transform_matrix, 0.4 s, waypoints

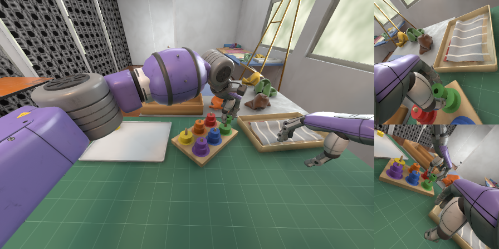R 433 -275 122, 16 7 -98, 92 36 18, 60, tips 15 9 125, 21 84 125, 4 84 125, -13 85 122. L 620 -158 90, 0 0 -100, -69 72 0, 28, tips 15 -24 124, 24 -66 126, 6 -68 125, -10 -43 56. Base. Head 0 37. Camera 219 0 362, 80 0 -60, 0 -100 0
right matrix: -0.367 0.915 0.164 0.433 0.930 0.361 0.067 -0.275 0.002 0.177 -0.984 0.122; gripper: 0.060; thumb: 0.015 0.009 0.125; index: 0.021 0.084 0.125; middle: 0.004 0.084 0.125; ring: -0.013 0.085 0.122
left matrix: -0.724 -0.690 -0.001 0.620 -0.690 0.724 -0.001 -0.158 0.001 0.000 -1.000 0.090; gripper: 0.028; thumb: 0.015 -0.024 0.124; index: 0.024 -0.066 0.126; middle: 0.006 -0.068 0.125; ring: -0.010 -0.043 0.056
base: 0.000 0.000 0.000
head: 0.000 0.649

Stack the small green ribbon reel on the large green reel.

right matrix: -0.367 0.915 0.166 0.433 0.930 0.361 0.069 -0.274 0.003 0.180 -0.984 0.122; thumb: 0.015 0.010 0.125
left matrix: -0.724 -0.690 0.001 0.619 -0.690 0.724 -0.005 -0.158 0.003 -0.004 -1.000 0.079; gripper: 0.014; thumb: 0.017 -0.039 0.121; index: 0.023 -0.057 0.123; middle: 0.006 -0.063 0.123
base: 0.000 0.000 0.001
head: 0.002 0.649
